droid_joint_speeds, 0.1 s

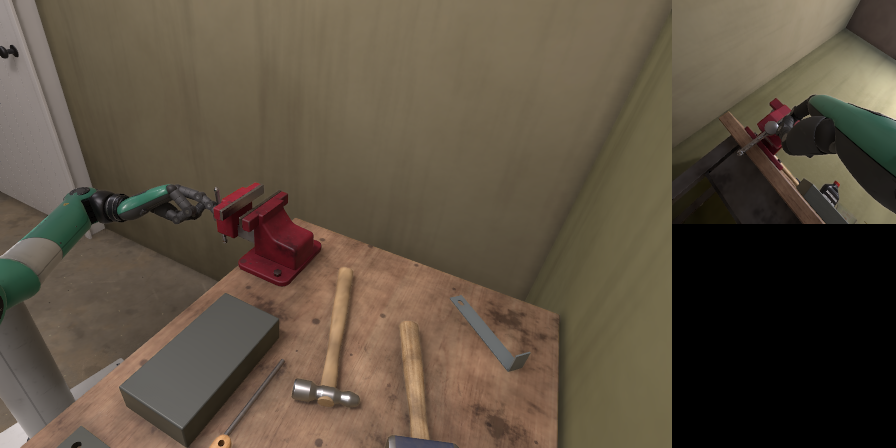R joints -131 -12 101 -96 -100 71, 95 380 935, 83 27 -49, 32 49 81, 0, tips 45 96 117, 33 112 155, 7 50 80. Camera 761 -14 1454, -48 68 -55, 78 62 8

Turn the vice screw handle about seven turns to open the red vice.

[0.18, 0.34, -0.67, 0.04, 0.15, 0.35, 1.00, 0.000, 0.000, 0.000, -0.018, 0.038, -0.010, 0.000, 0.000, 0.000]
